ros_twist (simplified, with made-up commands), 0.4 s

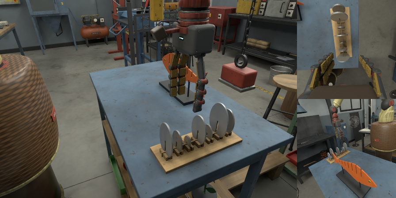R 584 -233 221, -1 0 -100, 11 -99 0, 81. Base. Camera 375 -613 459, 23 84 -50, 96 -29 -3

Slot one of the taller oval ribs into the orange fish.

twist: {linear: {x: 0.122, y: 0.063, z: -0.060}, angular: {x: 0.01, y: 0.00, z: 0.07}}
gripper: {position: 0.081}
cmd_vel: {linear: {x: 0.000, y: 0.000}, angular: {z: 0.000}}
